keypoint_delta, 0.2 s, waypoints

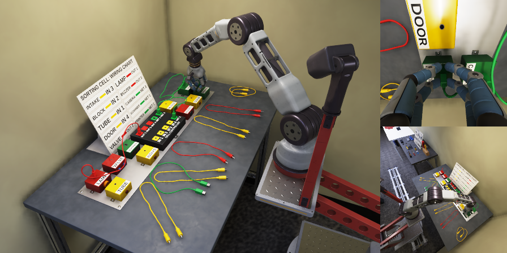R 25 862 1518, 9 98 20, -90 0 43, 5, tips 18 -10 147, 18 10 147, -18 12 147, -18 -12 147. Base. Camera 930, -1 60 80, 100 2 0

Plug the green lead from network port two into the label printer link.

R501501501496501500504501496t500505500i500495500m500497498r500504498 B500500500
